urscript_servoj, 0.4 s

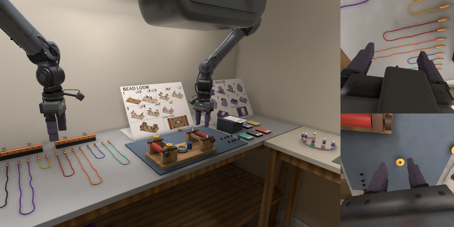R joints 71 56 -127 103 -39 -20 -155, 317 -342 94, 0 0 -100, 96 26 0, 42. L joints 85 51 -130 103 -48 -12 -156, 390 323 160, 0 0 -100, 91 -41 0, 94. Torso joints 775. Base. Camera -459 417 457, 78 -56 -28, -57 -82 2
servoj([1.2386, 0.9858, -2.2169, 1.7952, -0.6841, -0.3516, -2.7045]) # right
rq_move(142) # right
servoj([1.4868, 0.8930, -2.2676, 1.7934, -0.8303, -0.2049, -2.7194]) # left
rq_move(0) # left
set_torso([0.775])
set_base([0.000, 0.000, 0.0000])

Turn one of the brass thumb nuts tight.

servoj([1.1586, 0.9458, -2.2129, 1.6422, -0.5974, -0.2965, -2.7244]) # right
servoj([1.4863, 0.8920, -2.2675, 1.7930, -0.8304, -0.2049, -2.7187]) # left
set_base([0.000, 0.000, -0.0001])
